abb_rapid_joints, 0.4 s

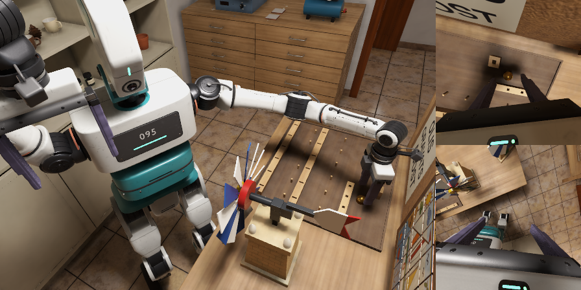R joints 166 23 -124 73 -27 115 -136, 330 -172 516, 0 0 -100, 0 -100 0, 128. L joints 61 58 -41 56 64 -100 40, 498 570 65, 0 0 -100, 78 -63 0, 70. Torso joints 377. Base. Camera 787 -107 888, -65 32 -69, 51 86 -8
T_ROB_R: MoveAbsJ [165.7,23.0,-123.6,73.5,-27.4,115.2,-136.4], vmax, fine, tool0;
T_ROB_R: g_MoveTo 128.0;
T_ROB_L: MoveAbsJ [60.9,58.0,-41.1,56.1,64.1,-100.3,40.3], vmax, fine, tool0;
T_ROB_L: g_MoveTo 70.2;
Set_torso [376.8];
Set_base [0.0,0.0,0.0];

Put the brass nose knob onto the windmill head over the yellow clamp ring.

T_ROB_L: MoveAbsJ [57.1,57.4,-40.8,55.1,64.2,-96.2,39.8], vmax, fine, tool0;
T_ROB_L: g_MoveTo 45.7;
Set_base [-0.1,0.0,0.0];
